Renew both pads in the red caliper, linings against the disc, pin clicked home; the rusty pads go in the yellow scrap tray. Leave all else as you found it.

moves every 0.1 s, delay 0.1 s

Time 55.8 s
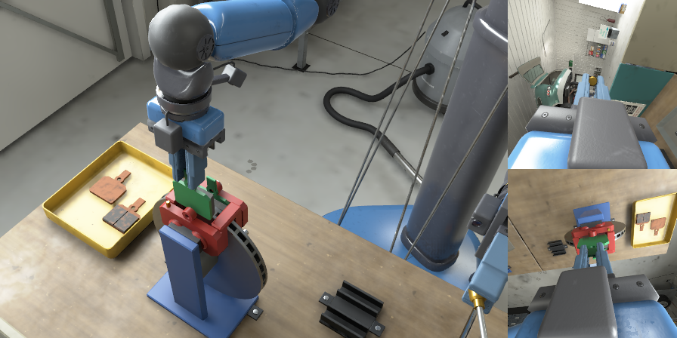C548 R475653380496600493418500557018e520617447 L555626316441500420500600500014e624664425

R500511500
R500513501
R500516501
R501518500
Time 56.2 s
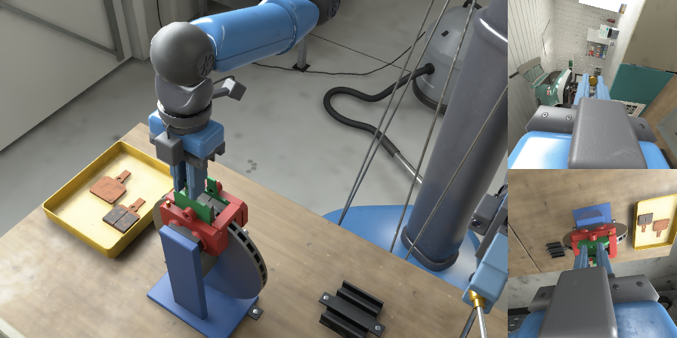C548 R475659380495600493418500557018e521619448 L555626316441500420500600500014e624664425

R501518500
R501516500
R500512501
R500506501
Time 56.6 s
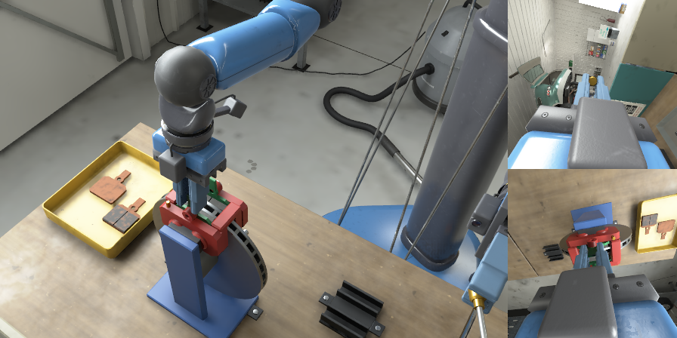C548 R475667379496600493418500557018e522621449 L555626316441500420500600500014e624664425

hold
hold
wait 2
R500499500
hold
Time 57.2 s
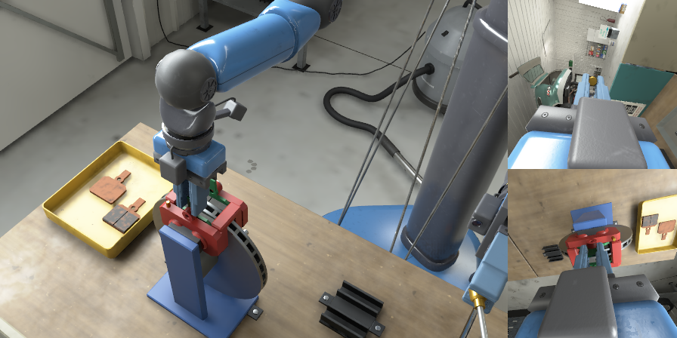C548 R475668379495600493418500557018e522621449 L555626316441500420500600500014e624664425

hold
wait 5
R500500500500500500520
hold
hold
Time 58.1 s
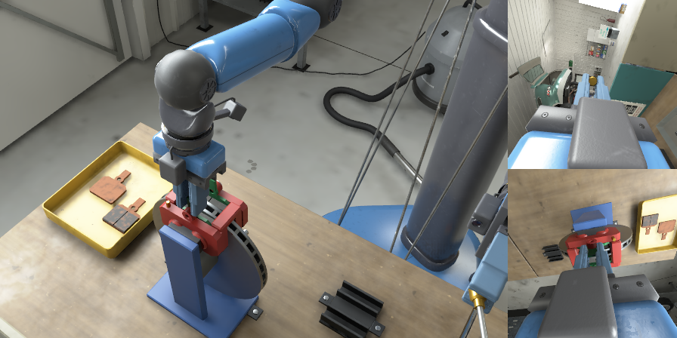C548 R475668379495600493418500557018e522621449 L555625316441500420500600500014e624664425

hold
hold
hold
R501498501 L499500502
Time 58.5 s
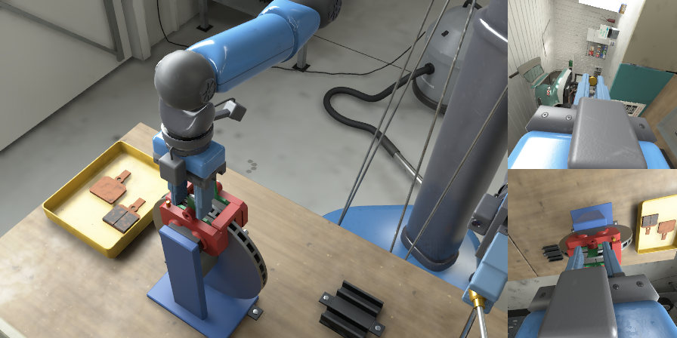C548 R475668379496600493418500557038e522621449 L555626316441500420500600500014e624664425

R501493501 L495502507500501499500
R501486501 L490504515501502499500
R500476502 L483507524501503498500
R498472505498501501500 L477510531502503497500
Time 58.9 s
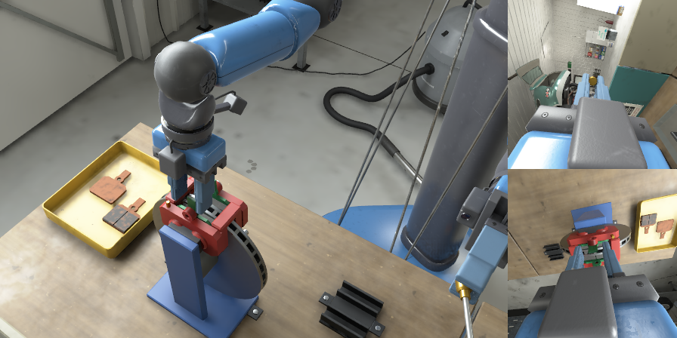C548 R475664380496600493418500557038e522621449 L552627321439502421501600501014e625664427

R492481513494501504500 L473512538502504497500
R488493522490500507500 L470514543502505497500
R485499526487500509500 L469516545502506497500
R485501526486500510500 L471516545502506498500
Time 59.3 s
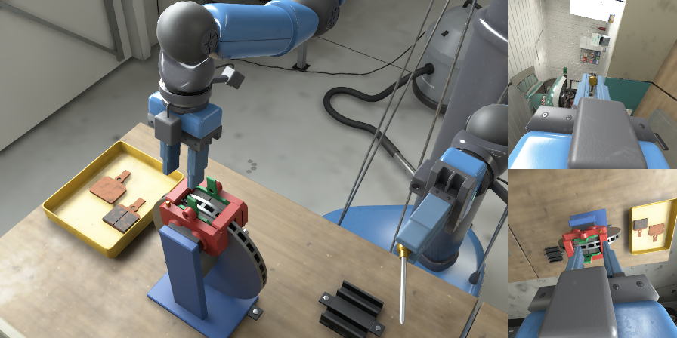C548 R471657386488598482418500557038e522628454 L540633338435507425506600504014e631663431

R486500525487500510500 L472517544502506498500
R487498522488500509500 L473519544502506498500
R490498516490500507500 L475520544501507499500
R493499511493500504500 L476520545501507500500
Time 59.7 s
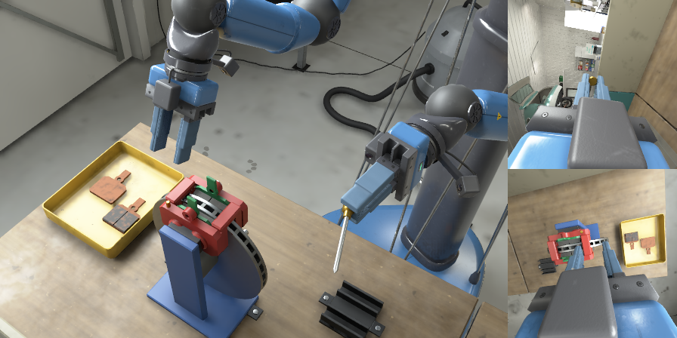C548 R465656397474589463418500557038e526642469 L527641358429511431509599506014e637662429

R497499505497500502500 L478522545500507500500
L480523545500507501500
L482524545500507502500
R500500500 L484526546499508503500
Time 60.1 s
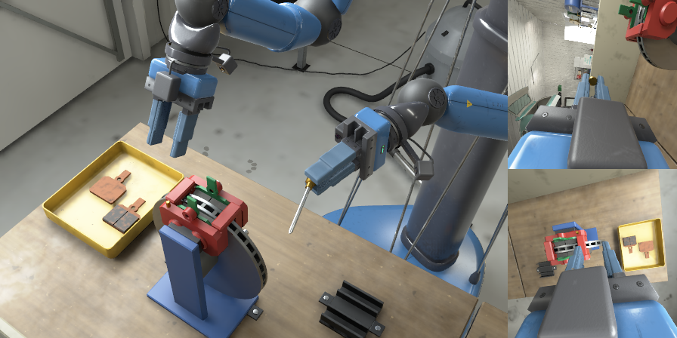C548 R464656399472587459418500557038e527645473 L518651378422510439509599505014e641662425

L485526546498508504500
L485526545499508504500
L482525545499508503500
L480523543499508503500
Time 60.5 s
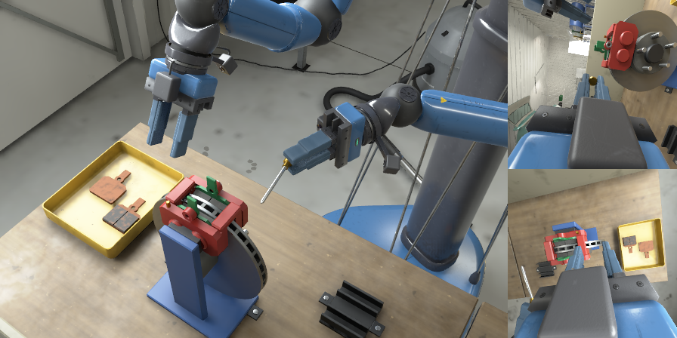C548 R464656399472587460418500557038e527645473 L511663398415504448504600502014e641662419

L478520536499506503500
L477514527499505502500
L479507516
L485503508500502500500
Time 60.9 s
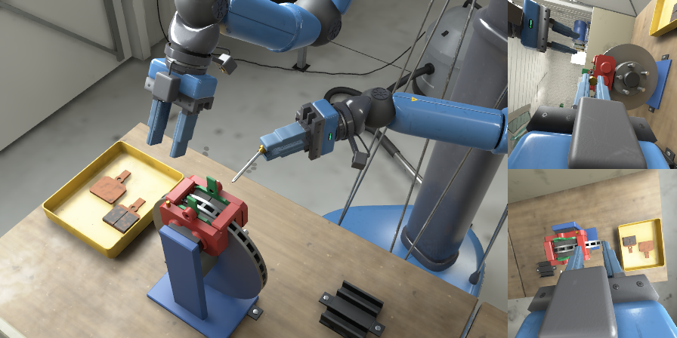C548 R464656399472587460418500557038e527645473 L500670413410500455500600500014e630663419

L493501503
hold
hold
hold
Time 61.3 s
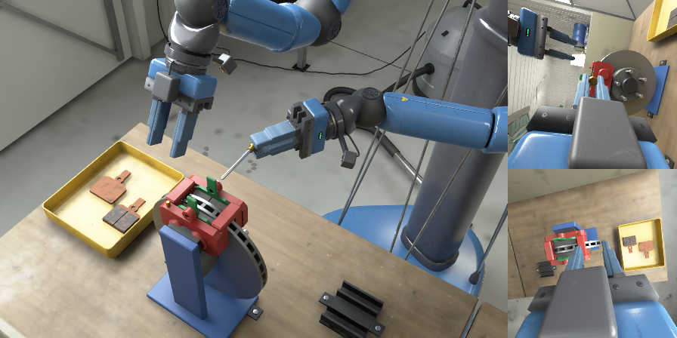C548 R464656399472587460418500557038e527645473 L498671414410500456500600500014e628664420

hold
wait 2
L499500499500499499500
L498499497501499499500
L497499495
